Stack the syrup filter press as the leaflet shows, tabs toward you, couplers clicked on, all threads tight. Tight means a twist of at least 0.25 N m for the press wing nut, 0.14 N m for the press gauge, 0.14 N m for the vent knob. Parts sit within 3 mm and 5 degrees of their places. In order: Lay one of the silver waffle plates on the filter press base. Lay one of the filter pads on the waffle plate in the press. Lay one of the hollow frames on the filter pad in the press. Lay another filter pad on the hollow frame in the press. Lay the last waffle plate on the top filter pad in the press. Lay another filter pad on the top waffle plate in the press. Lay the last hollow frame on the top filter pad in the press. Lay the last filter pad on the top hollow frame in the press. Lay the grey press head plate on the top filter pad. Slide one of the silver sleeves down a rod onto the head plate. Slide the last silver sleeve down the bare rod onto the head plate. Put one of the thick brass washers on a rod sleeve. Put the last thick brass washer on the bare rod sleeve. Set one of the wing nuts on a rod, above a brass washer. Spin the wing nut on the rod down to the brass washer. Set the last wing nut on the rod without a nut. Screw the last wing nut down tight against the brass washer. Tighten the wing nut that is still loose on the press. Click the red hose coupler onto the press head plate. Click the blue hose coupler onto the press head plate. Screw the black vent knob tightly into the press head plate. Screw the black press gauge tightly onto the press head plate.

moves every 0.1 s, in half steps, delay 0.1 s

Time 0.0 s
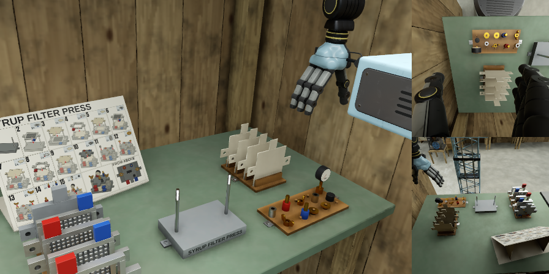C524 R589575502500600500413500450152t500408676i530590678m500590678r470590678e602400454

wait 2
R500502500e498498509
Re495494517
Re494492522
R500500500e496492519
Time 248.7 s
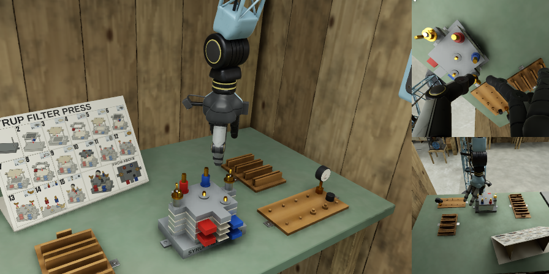C524 R514603461502600503516497599024t500475675i530621660m500523678r470618662e541428420

R618518532498514500500
R616518531498514500500t500498500m500502500
R614518533500514500500
R616518533500516500500t500498500
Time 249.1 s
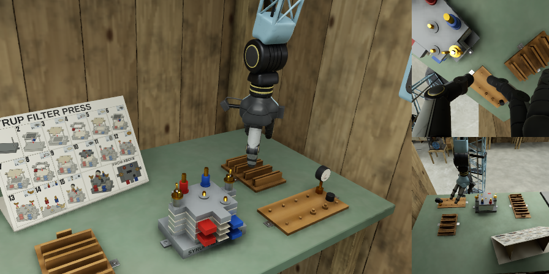C524 R538606468501600502525498597028t500473675i530625657m500525678r470624657e556427432

R616518533498514500500m500501500
R616518533498514500500t500498500m500501500
R617518534500514500500m500501500
R616516533500514500500m500502500
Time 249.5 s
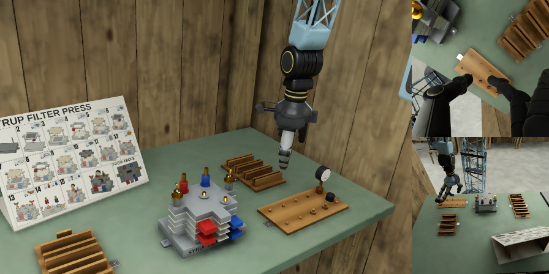C524 R563610475501600501536499593031t500472675i530624657m500526678r470624657e573430442

R616516533500514500500
R614520533500514500500t500499500
R610528532498514500500
R599538528498514502500
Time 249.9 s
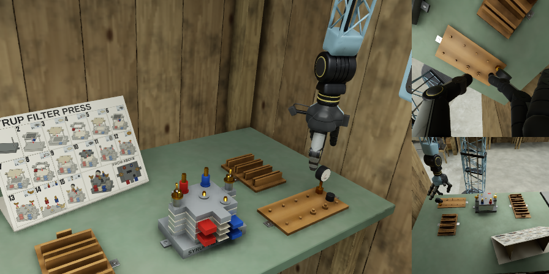C524 R591615483501600500546499589034t500470676i530624657m500528678r470624657e597435452

R573558520500510502500
R545574512
R520566506502502498500
R505546503
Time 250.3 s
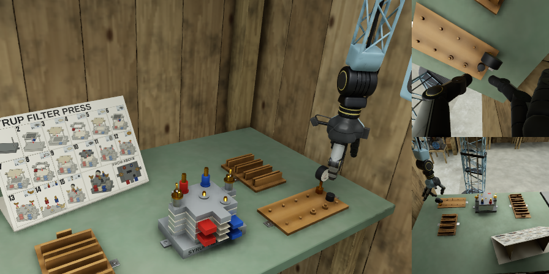C524 R605628487500600499552501586035t500470676i530624657m500528678r470624657e607447458

R500522498
hold
hold
hold
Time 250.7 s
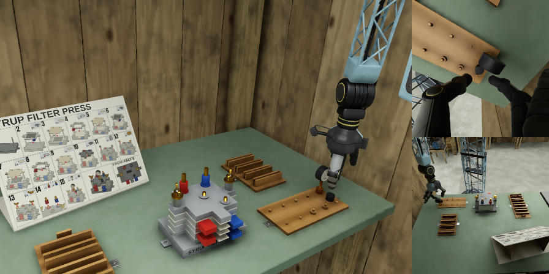C524 R605632487500600500552500585035t500470676i530624657m500528678r470624657e606450459

hold
R500500500
R500508500
R500520500
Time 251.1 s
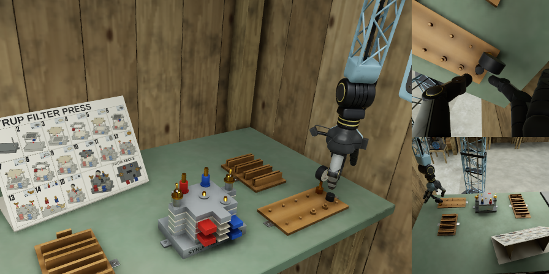C524 R605632487500600500552500585035t500470676i530624657m500528678r470624657e606450459

R498536500
R498552500
R498554500
R500542500
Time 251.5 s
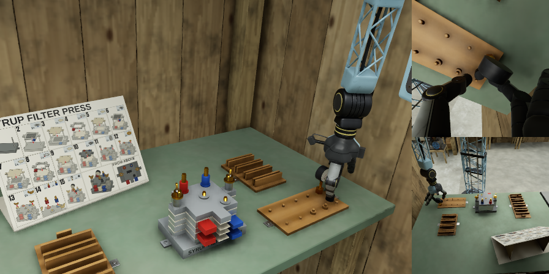C524 R605641487501600500552500585035t500470676i530624657m500528678r470624657e606457460

R500526500t500503500m500497500
Rt500506500m500495500
R500504500t500504500
Rt500504500m500495500
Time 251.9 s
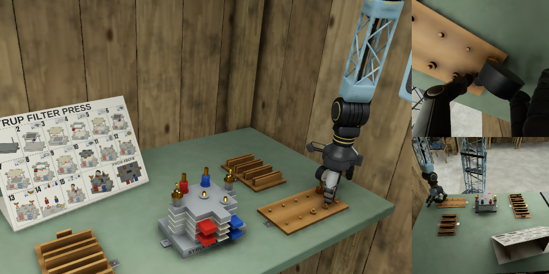C524 R605646487500600500552500585028t500473676i530624657m500525678r470624657e606463461

Rt500504500m500495500
Rm500499500
Rt500508497i500499501m500486495r500497502
Rt500517493i500495504m500472487r500493506
Rt500522490i500491507m500465482r500492506
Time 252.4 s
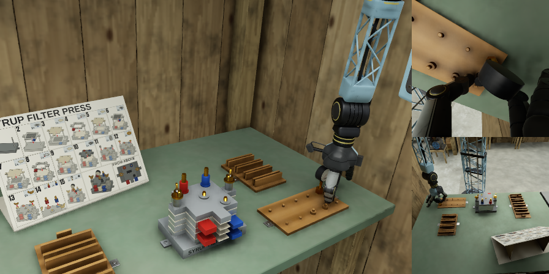C524 R605646487500600500552500585021t500477675i530623659m500521678r470621659e606463461

R500490500t500520492i500492506m500468485r500492506
R500472500t500521491i500492506m500468485r500492506
R500444500i500492505m500467485r500492505
R502416498i500492505r500492505
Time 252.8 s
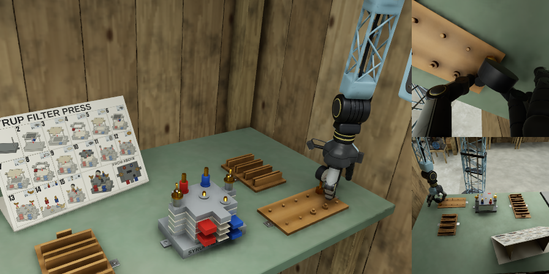C524 R605642487500600500552499585020t500477675i530613666m500520677r470613666e606461461

R500394502i500492505r500492505e516402479
R500380502498500500500i500492505r500492505e515390471
R495378497i500492505m500468485r500492504e501390463
R481382487498502500500t500520492i500492504r500491504e485394456
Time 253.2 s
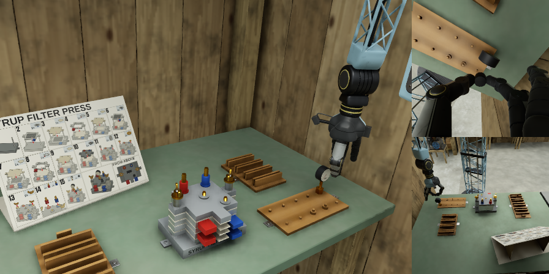C524 R605619487500600501552499585020t500477675i530603672m500520677r470603672e608441456

R456406472498506500500
R427438457498508500500
R404468445498510498500i500497501r500498501
R393488439498512498500
